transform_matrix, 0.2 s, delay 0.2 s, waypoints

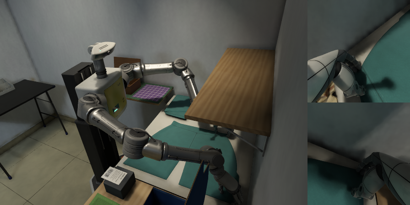R 831 -313 19, 0 0 -100, 90 -44 0, 50, tips 13 18 134, 25 84 135, 6 84 135, -11 85 131. L 777 128 18, 0 0 -100, -99 15 0, 50, tips 13 -18 134, 25 -84 135, 6 -84 135, -11 -85 131. Base. Camera 768 -941 904, -33 79 -52, 94 33 -10
right matrix: 0.439 0.899 0.000 0.831 0.899 -0.439 -0.005 -0.313 -0.005 0.002 -1.000 0.019; gripper: 0.050; thumb: 0.013 0.018 0.134; index: 0.025 0.084 0.135; middle: 0.006 0.084 0.135; ring: -0.011 0.085 0.131
left matrix: -0.152 -0.988 0.003 0.777 -0.988 0.152 0.002 0.128 -0.002 -0.003 -1.000 0.018; gripper: 0.050; thumb: 0.013 -0.018 0.134; index: 0.025 -0.084 0.135; middle: 0.006 -0.084 0.135; ring: -0.011 -0.085 0.131
base: 0.000 0.000 0.000

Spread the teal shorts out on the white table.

right matrix: 0.439 0.898 0.002 0.831 0.898 -0.439 -0.004 -0.313 -0.003 0.004 -1.000 0.014; gripper: 0.049; thumb: 0.013 0.019 0.134; index: 0.025 0.083 0.135
left matrix: -0.152 -0.988 0.002 0.777 -0.988 0.152 0.002 0.127 -0.002 -0.002 -1.000 0.014; index: 0.025 -0.084 0.136
